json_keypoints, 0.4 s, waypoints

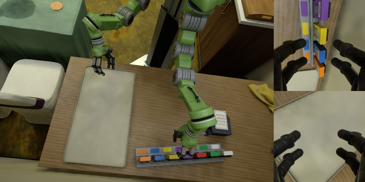R 538 88 175, 14 58 -80, 92 21 32, 62, tips 18 -39 146, 18 39 147, -18 39 147, -18 -39 146. L 485 640 223, 20 26 -95, 52 79 32, 44, tips 18 30 146, 18 -30 146, -18 -30 146, -18 30 146. Base. Camera 731 505 981, -30 -24 -92, -80 60 10
{"right": {"points": [521.2, 18.3, 271.3, 500.7, 78.9, 161.8, 576.1, 96.1, 187.7], "thumb": [18.4, -38.8, 146.4], "index": [18.4, 38.8, 146.6], "middle": [-18.4, 38.8, 146.5], "ring": [-18.4, -38.7, 146.3]}, "left": {"points": [461.2, 608.7, 336.1, 501.4, 664.8, 232.8, 468.0, 614.4, 212.3], "thumb": [18.4, 30.0, 146.3], "index": [18.4, -29.7, 146.3], "middle": [-18.4, -29.7, 146.2], "ring": [-18.4, 30.2, 146.1]}, "base": [0.0, 0.0, 0.000]}

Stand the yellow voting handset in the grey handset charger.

{"done": true}
